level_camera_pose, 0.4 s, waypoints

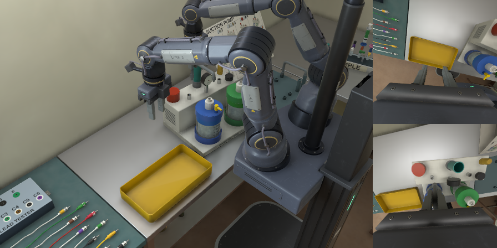R 25 815 1256, 1 100 0, 76 0 65, 11. L -96 797 956, 1 100 0, 56 0 83, 39. Base. Camera 1121, 0 66 75, 100 0 0
R506704564501600500576500565011 L476699489501600500556500583039 B500500500

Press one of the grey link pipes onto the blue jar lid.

R503718562500600500576500565000
